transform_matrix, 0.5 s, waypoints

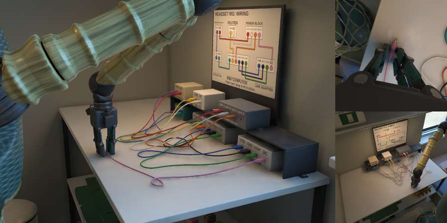R 473 -44 20, 0 1 -100, 98 -21 0, 24. Camera -192 -1020 464, 68 68 -26, 71 -71 -1
matrix: 0.208 0.978 0.003 0.473 0.978 -0.208 0.008 -0.044 0.008 0.001 -1.000 0.020; gripper: 0.024

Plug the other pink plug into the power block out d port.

matrix: 0.208 0.978 0.004 0.473 0.978 -0.208 0.013 -0.044 0.013 0.001 -1.000 0.015
